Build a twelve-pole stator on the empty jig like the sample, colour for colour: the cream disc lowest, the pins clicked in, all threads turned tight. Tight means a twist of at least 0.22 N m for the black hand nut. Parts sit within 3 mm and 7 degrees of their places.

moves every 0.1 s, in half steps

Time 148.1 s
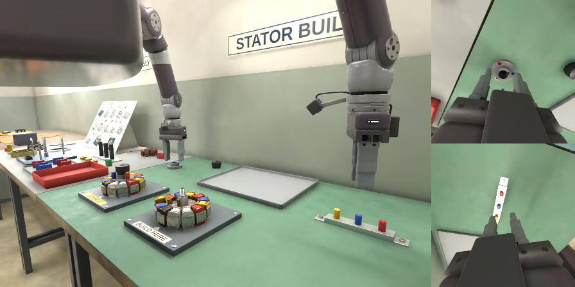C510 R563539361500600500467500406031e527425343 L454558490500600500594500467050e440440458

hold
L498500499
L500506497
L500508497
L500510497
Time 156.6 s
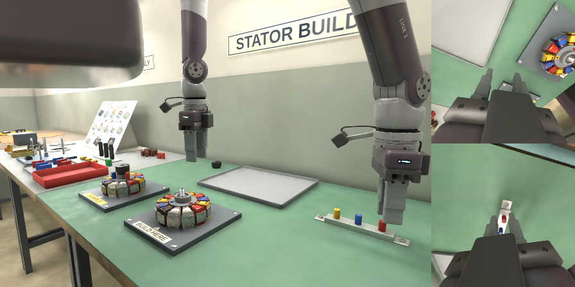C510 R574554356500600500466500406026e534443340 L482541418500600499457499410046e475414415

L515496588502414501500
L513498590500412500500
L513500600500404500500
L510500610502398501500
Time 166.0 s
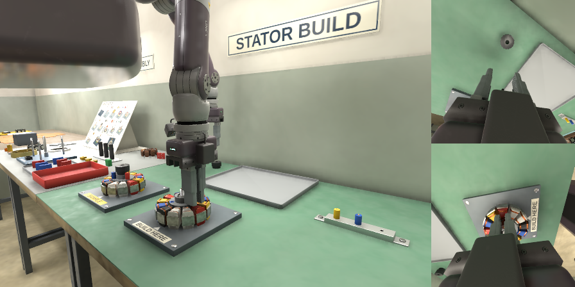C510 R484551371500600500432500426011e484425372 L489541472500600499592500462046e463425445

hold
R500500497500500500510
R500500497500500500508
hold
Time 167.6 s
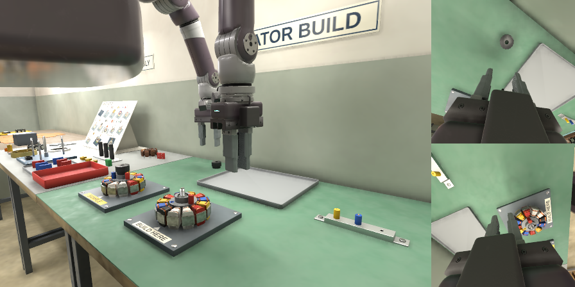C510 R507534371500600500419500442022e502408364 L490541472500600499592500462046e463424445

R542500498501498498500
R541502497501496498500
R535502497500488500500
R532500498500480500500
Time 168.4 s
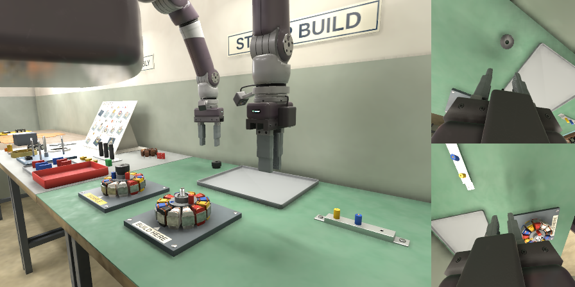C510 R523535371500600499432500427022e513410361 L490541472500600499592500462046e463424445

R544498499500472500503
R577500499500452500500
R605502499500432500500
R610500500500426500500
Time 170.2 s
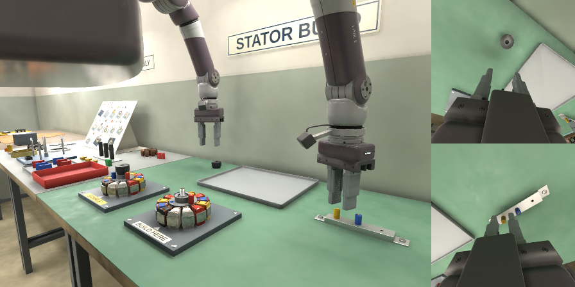C510 R560554372500600499540499408025e530438353 L490541472500600500592500462046e463424445

R498508499
R498510499
R498510499
R498510499
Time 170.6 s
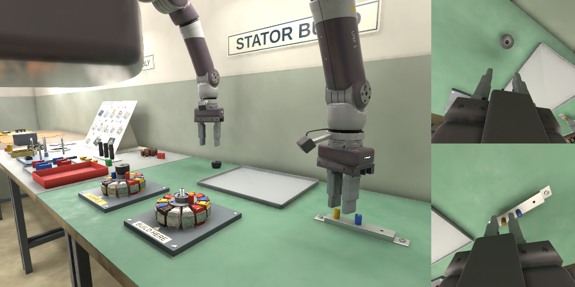C510 R560557372500600499540499408025e530440353 L490540472500600500592500462046e463424444

R498510499
R498510499
R497506498
hold
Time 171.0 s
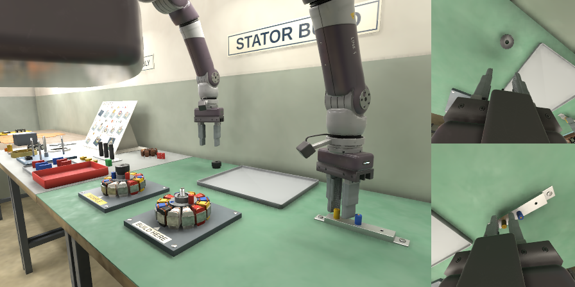C510 R560559372500600499540499408025e530442353 L490541472500600500592500462046e463424445

R498498499
hold
hold
R500498497502500501475
R500494497
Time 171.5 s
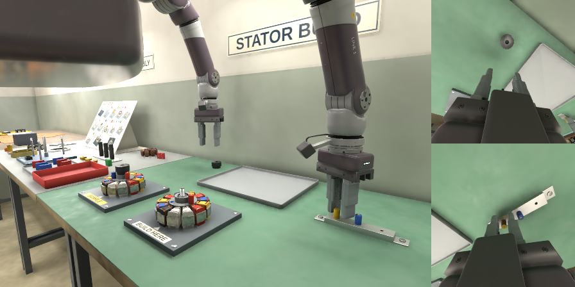C510 R560559372500600500540500408012e530442353 L490541472500600499592500462046e463424445

R498476499
R496456499
R483450502500496500500
R462456506500490500500
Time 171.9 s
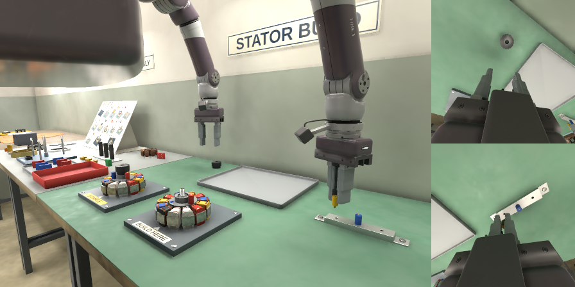C510 R558551372500600500542500409011e529435353 L490540472500600500592500462046e463424445

R427466511500480500500
R396478515500468500500
R380488517500460500500
R371494518499456502500
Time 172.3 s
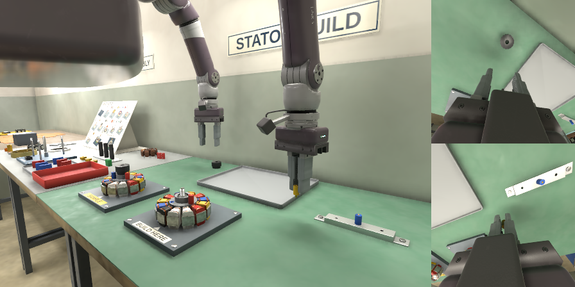C510 R536547376501600500562499422011e521425360 L490541472500600499592500462046e463424445

R371498518499458502500
R371498518500460503500
R375498516500460503500
R378500516500460500500
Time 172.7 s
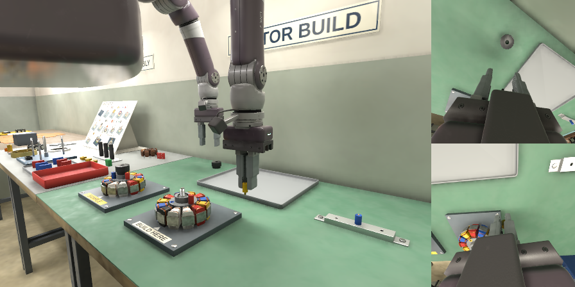C510 R509547380500600500583500444011e506421372 L490541472500600499592500462046e463424445

R382502514500460500500
R388500513500462500500
R400500513500464500500
R416500513500468500500
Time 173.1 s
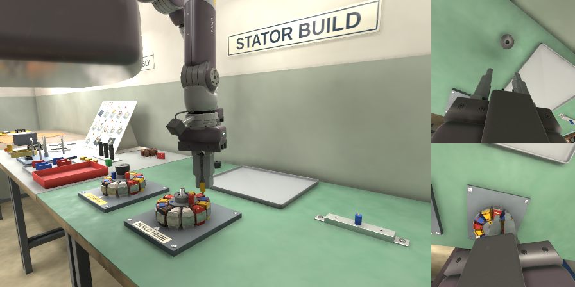C510 R486547384501600500595499468011e487421381 L489541472500600499592500462046e463424445

R440500509500476503500
R461500505500484503500
R482500501
hold
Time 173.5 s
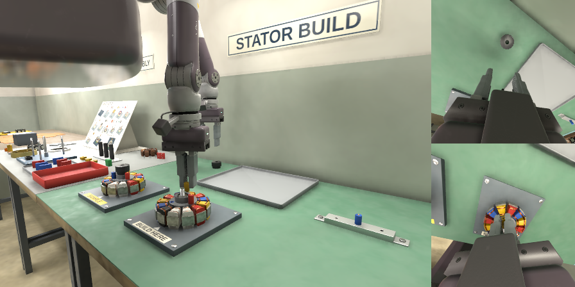C510 R479547385500600500597500478011e478421383 L490541472500600499592500462046e463425444

hold
hold
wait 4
R500500500
R499504502
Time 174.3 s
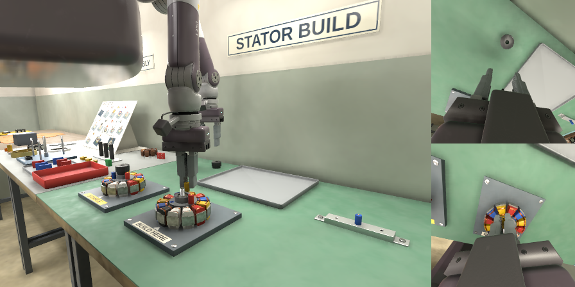C510 R479547385500600500597500478011e478421383 L489541472500600499592500462046e463424444

R497506500
R498508499
R500510497
R500510497
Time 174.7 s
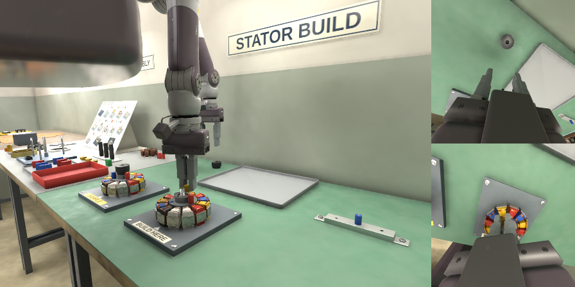C510 R479549386500600500597500478011e478423384 L489540472500600499592500462046e463424444

R500512497
R500516497
R500520497
R500522497
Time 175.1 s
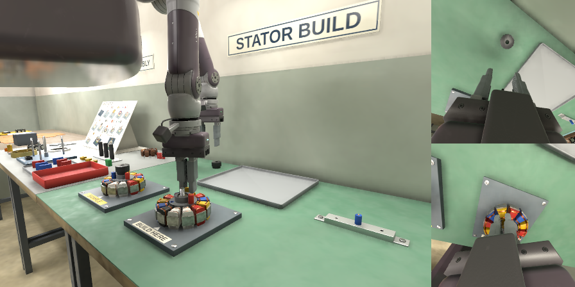C510 R479551386500600499597500478011e478424384 L489541472500600500592500462046e463425445

R500518497
hold
hold
R500506497
R501500498
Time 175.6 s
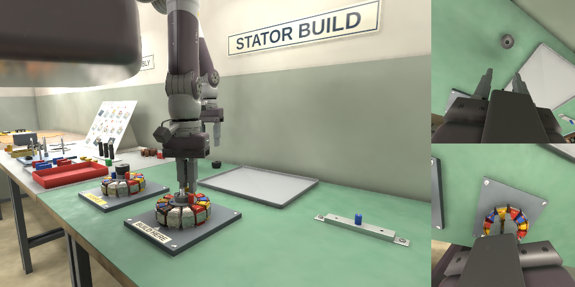C510 R479551386500600500597500478011e478425384 L489541472500600499592500462046e463425445

hold
R500498497500500500510
R500498497500500500509
hold
hold
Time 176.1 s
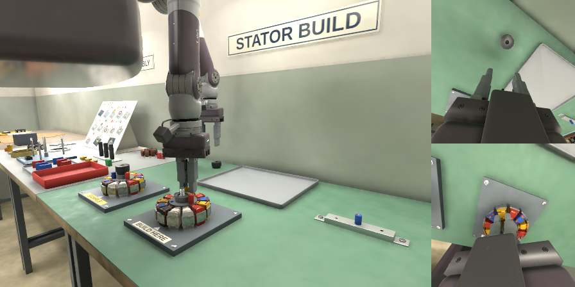C510 R479551385500600499597500477011e478425384 L490541472500600499592500462046e463424444

hold
hold
R500496497
R500476497
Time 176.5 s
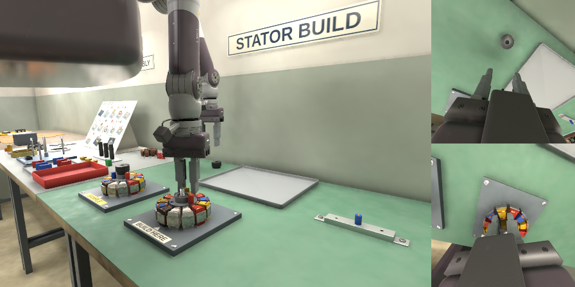C510 R479551386500600499597500477020e478424384 L489541472500600499592500462046e463424444

R502458497
R517456495501506498500
R536464490500514500500
R570476482500528500500
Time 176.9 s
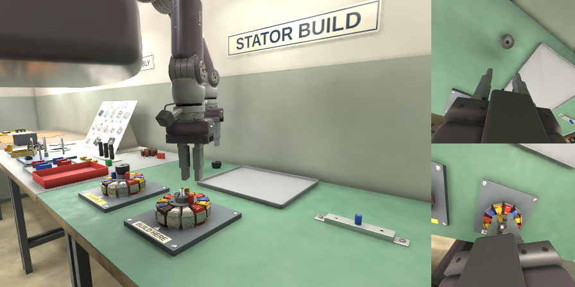C510 R483542385500600500596500473020e481416380 L489540472500600499592500462046e463424444

R602490474500538500500
R619498469500544500500
R623500467500544500503
R620500467500536500500
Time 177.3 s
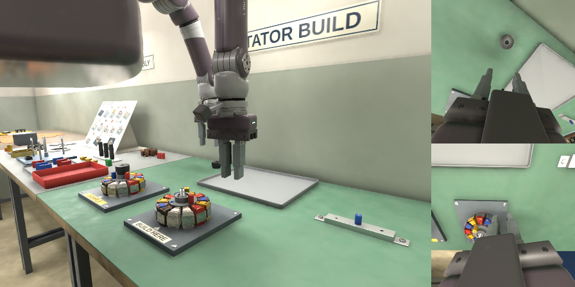C510 R507541379500600500584500445021e502415371 L490541472500600499592500462046e463424445

R617500468501522498503
R608500470501484498500
R597500474498444499500
R590500477498422499500
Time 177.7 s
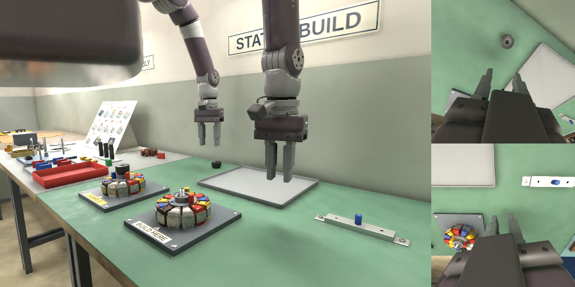C510 R530541373499600500589501454024e517417361 L490540472500600500592500462046e463424445

R587502477501416498500
R587500480501412498500
R586502478500412497503
R580508479500412497500
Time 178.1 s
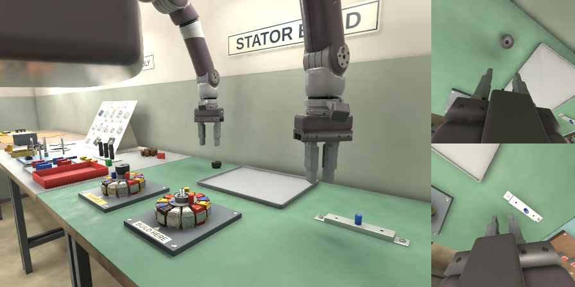C510 R549541369499600500599501514024e525421353 L490540472500600500592500462046e463424445

R573520481500414497500
R557540486498418499500
R539556490500422500500
R521554493501446498500
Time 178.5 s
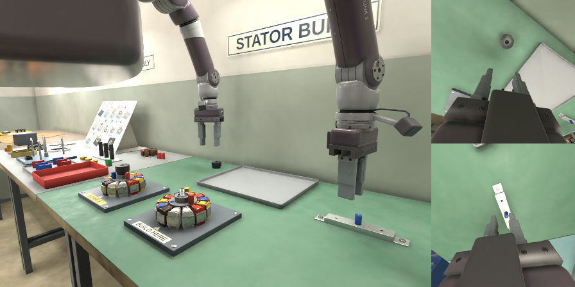C510 R562548366499600500573501568027e531432349 L490540472500600500592500462046e463424445

R507542498501476498500
R500524500
R497508500500498497500
hold
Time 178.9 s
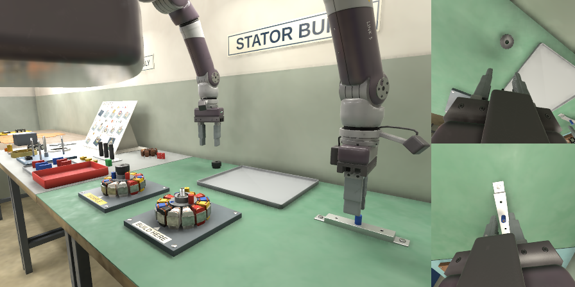C510 R563554365500600500565500576027e532438349 L490540472500600500592500462046e463424445

R498498499
hold
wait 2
R498500499
R498506499
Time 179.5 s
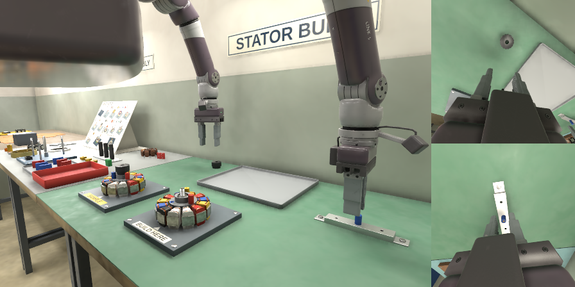C510 R563555365500600500565500576027e532438349 L490540472500600500592500462046e463424445

R498510499
R498510499
R498510499
R498510499
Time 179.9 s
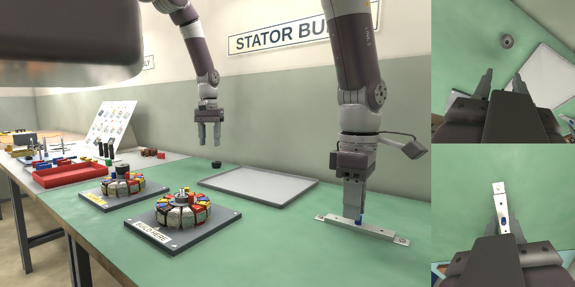C510 R563557365500600500565500576027e532440349 L490540472500600500592500462046e463424445

R498508499
R498508499
hold
hold
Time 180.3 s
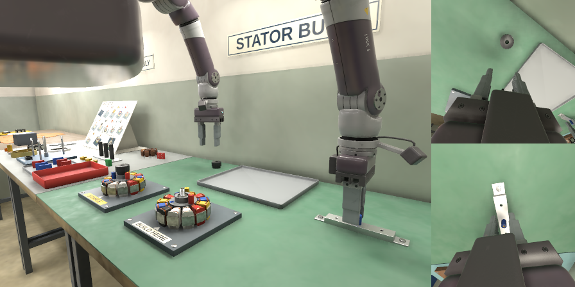C510 R563559366500600500565500576027e532442349 L490540472500600500592500462046e463424445

hold
R497498498500500500473
hold
hold
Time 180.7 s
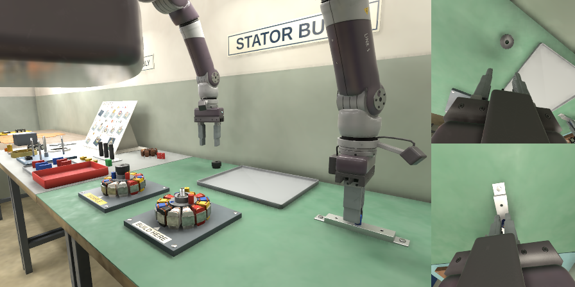C510 R563559365500600500565500576011e532442349 L490540472500600500592500462046e463424445

hold
R500486500
R500462500
R491446498
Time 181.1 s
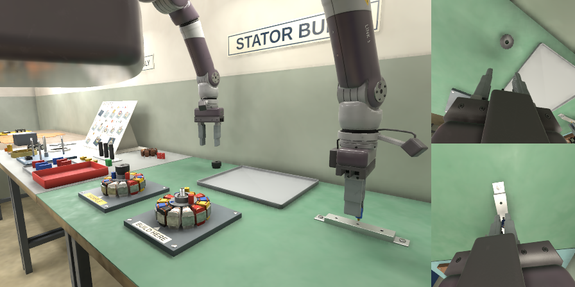C510 R563556366500600500565500576011e532439349 L490541472500600500592500462046e463424445

R474448497502498501500
R444458497502492501500
R408470497500486500500
R383480497499480502500
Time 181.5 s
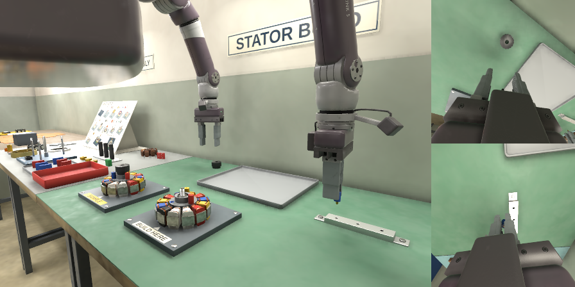C510 R549546365501600500560499580011e528426351 L490540472500600500592500462046e463424445

R371488495499478502500
R367494494499476502500
R367498494500472503500
R367500494500468503500
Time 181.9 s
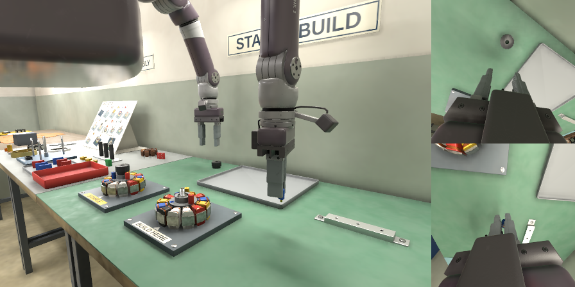C510 R525546365500600500546500589011e517420359 L490541472500600499592500462046e463424445

R364500492500464500500
R363500493500458500500
R366498496502452501500
R369498498500446503500
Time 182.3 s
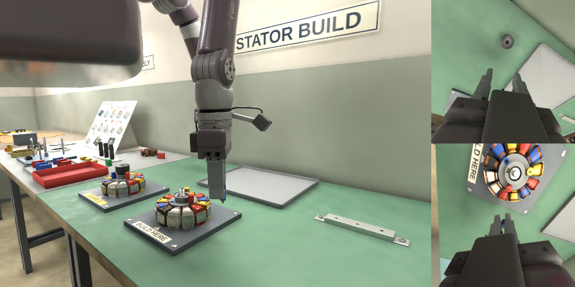C510 R493546364501600500512500599011e499420372 L489541472500600499592500462046e463424445

R377500505500442503500
R394502515500446503500
R420502531500458503500
R448504540500470503500
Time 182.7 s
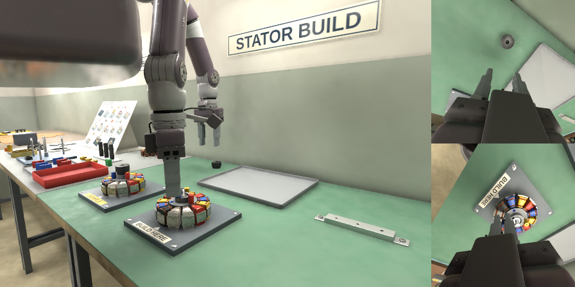C510 R472546369501600500477500597011e475421381 L489540472500600499592500462046e463425445

R467508538500480503500
R482508526502490501500
hold
R497500500
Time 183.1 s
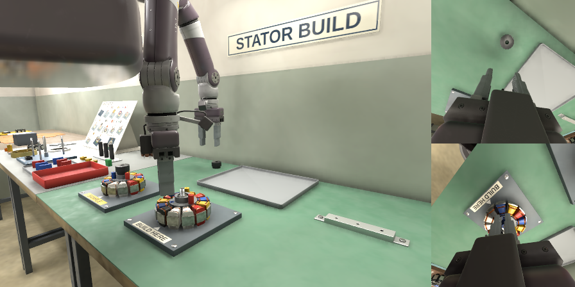C510 R469547374500600500471500596011e469421382 L490541472500600499592500462046e463425444

hold
hold
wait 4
R500500497
R498504499
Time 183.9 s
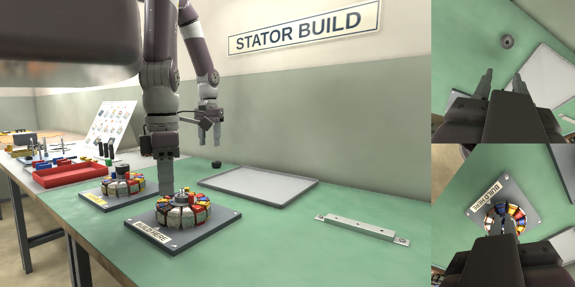C510 R469547374500600500471500596011e469422382 L489541472500600499592500462046e463425444

R498508499
R500510497
R500510497
R498510496
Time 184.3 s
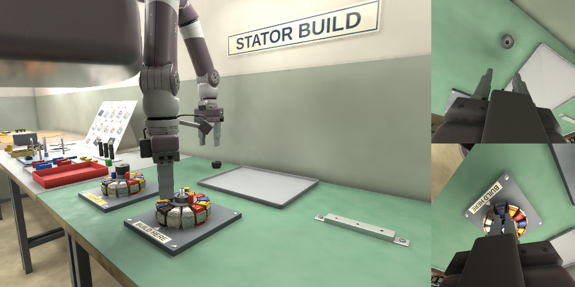C510 R469549374500600500471500596011e469424383 L489541472500600499592500462046e463425444

R498512496
R500516497
R500518497499498502500
R498518496
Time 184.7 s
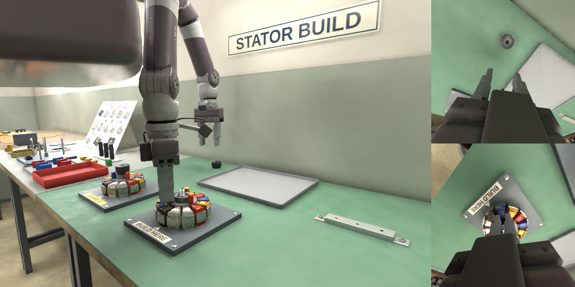C510 R469551374501600500471500596011e469425383 L489541472500600499592500462046e463425445

hold
R500516497
hold
hold
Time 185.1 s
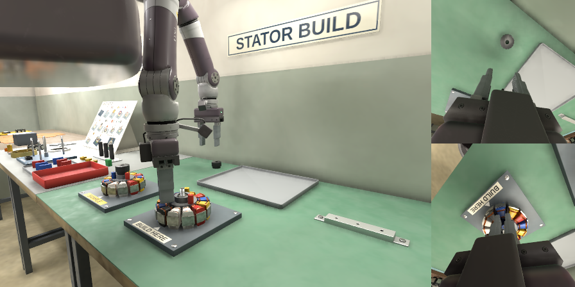C510 R469551374501600500470500595011e469426383 L489541472500600500592500462046e463425445

R500508497 L510494523502498501500
R500500497 L520492546502500501503
L522504553500504500500
R500500497500500500510 L518520548500510500503
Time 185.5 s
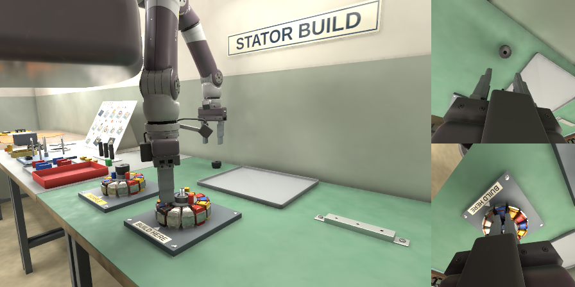C510 R469551374500600500470500596011e469426383 L493541480500600500592500461049e463429447

R498500496500500500509 L513552536500514500500
R498496496 L510578523503518500500
R500474497 L504574511503514500500
R502452497500502500500 L502552501
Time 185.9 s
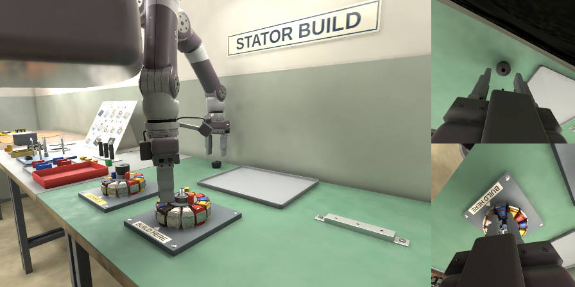C510 R469549374500600500470500596020e469423383 L495554486499600499587501451052e463446450

R509448489500506500500 L501526498501502498500
R519458479500518500500
R542472459500548500500
R564484441500578500500
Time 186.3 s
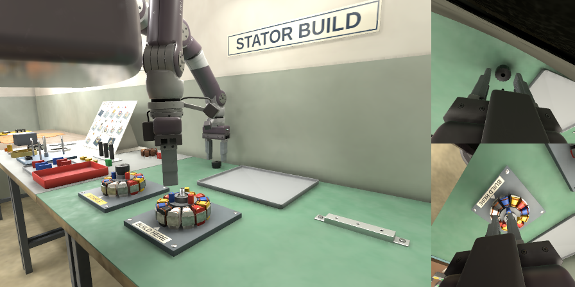C510 R473540370500600500487500599020e475415378 L495558486500600500587500451052e463450450

R576492433500598500500
R577498428500604500500
R575498427498606499500
R573498430498606499500
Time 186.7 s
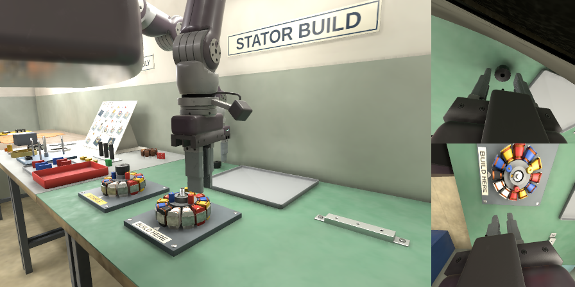C510 R490539355499600501558500582020e499415368 L496558486500600500587500451052e463450450

R572500432498606499500
R573500433498606499500
R574500431498608499500
R576500430498606499500
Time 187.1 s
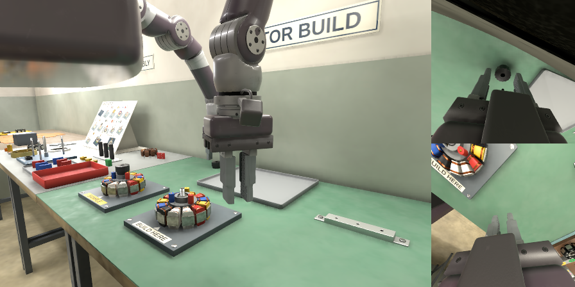C510 R504539343499600501596501527020e518415349 L495558486500600500587500451052e463450450

R576500433498600499500
R571500436498590499500
R555500449498564499500
R534500466498534499500
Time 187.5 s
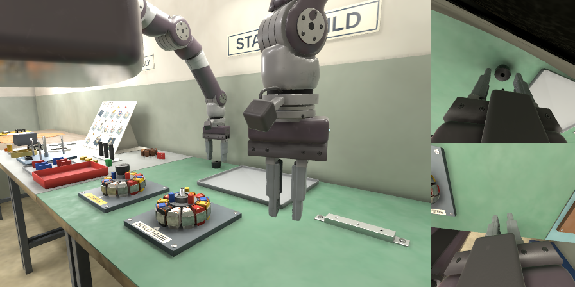C510 R520539328500600501590501456020e528413330 L496558486500600500587500451052e463450450

R518500484498514499500
hold
hold
hold
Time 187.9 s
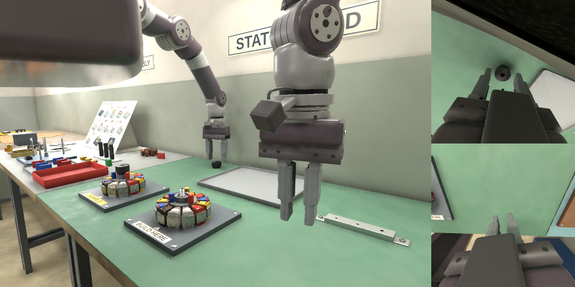C510 R523539326500600501587500450020e529413327 L495558486500600500587500451052e463450450

hold
hold
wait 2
R499500502
hold
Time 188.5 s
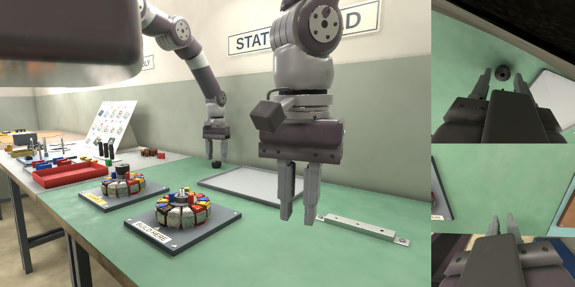C510 R523540326500600500587500451020e529413328 L495558486500600500587500451052e463450450

R498498499
hold
L497500498
L497506498
L497510498
